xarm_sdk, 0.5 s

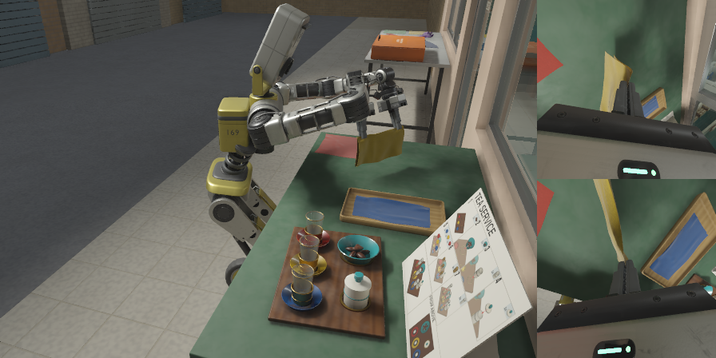R 416 -17 181, 20 -20 -96, 54 -80 27, 2. L 572 88 179, 29 -34 -89, 50 -74 44, 2. Base. Camera 101 -1522 755, -2 89 -45, 100 3 0
right.set_servo_cartesian([415.7, -16.7, 180.6, 164.0, -3.1, 34.8])
right.set_gripper_position(14)
left.set_servo_cartesian([571.8, 88.4, 178.8, 153.6, -2.6, 35.3])
left.set_gripper_position(14)
base.move(0.0, 0.0, 0.0)

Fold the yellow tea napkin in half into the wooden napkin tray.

right.set_servo_cartesian([459.7, 0.3, 181.4, 164.2, -4.5, 22.9])
right.set_gripper_position(7)
left.set_servo_cartesian([633.9, 70.4, 179.8, 152.1, -4.1, 23.5])
left.set_gripper_position(13)
